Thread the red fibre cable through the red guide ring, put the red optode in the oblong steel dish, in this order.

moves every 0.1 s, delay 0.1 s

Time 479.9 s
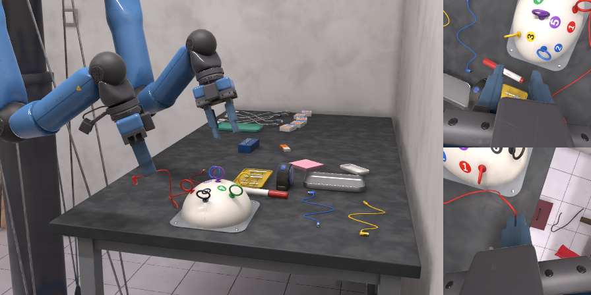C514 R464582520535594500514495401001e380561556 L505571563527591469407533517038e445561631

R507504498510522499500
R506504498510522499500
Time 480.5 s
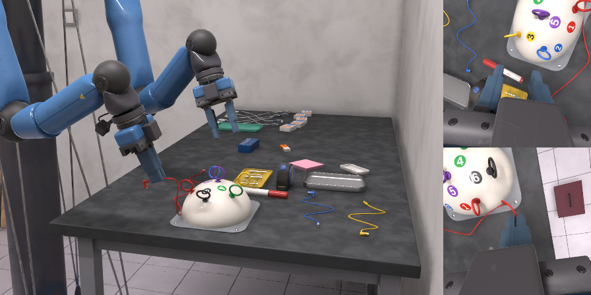C514 R469586519538592505464519409001e382560554 L505571563527591469407533517038e445561631

R506505500512521500500
R506505500513520500500
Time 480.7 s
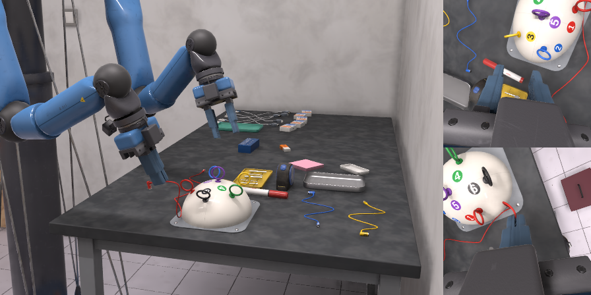C514 R470587519539592506450527418001e382560554 L505571563527591469407533517038e445561631

R506505501514520500500
R505505502515519500500
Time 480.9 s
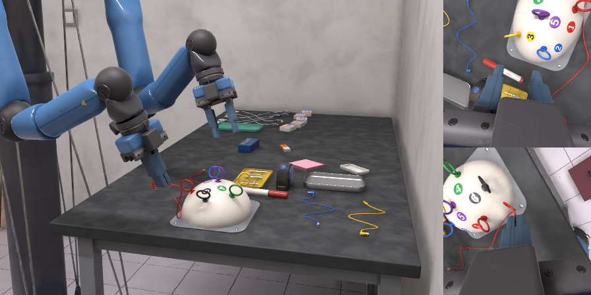C514 R471588519541591509438535430001e383560553 L505571563527591469407533517038e445561631

R505505503516518501500 L498500500
R505504503517517501500 L490500497499502500500
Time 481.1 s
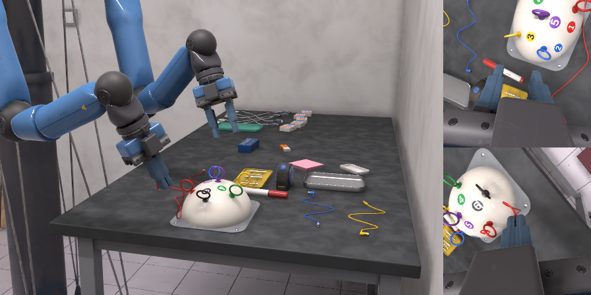C514 R473589519542590513428542444001e383560552 L505571563527591469407533517038e445561631

R505504503518516501500 L481501493498505500500
R504504503518516501500 L469503489498507500500
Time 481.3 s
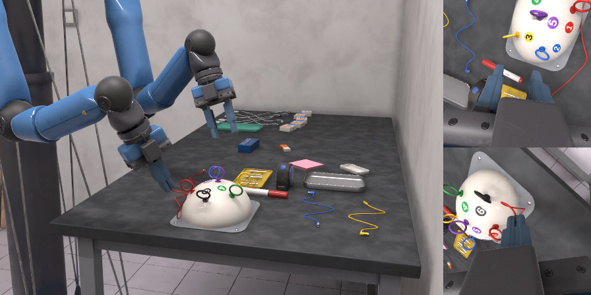C514 R474590520543589518423546456001e384559551 L504571562527591469407533517038e445561631

R504504504517517502500 L460505487498509500500
R504505504517517503500 L459509483498510499500
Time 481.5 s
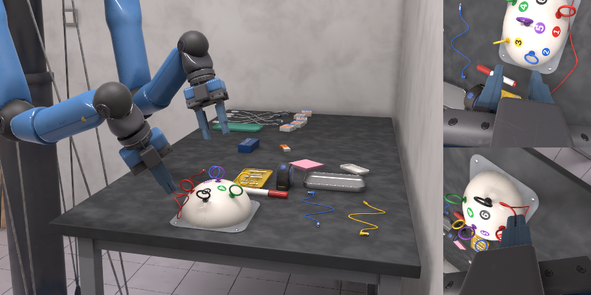C514 R475591520545586524418551473001e384559550 L499571560525591466408533521038e442562633

R504505504517516503500 L464513480496509499500
R504504503516515503500 L477518480494508499500
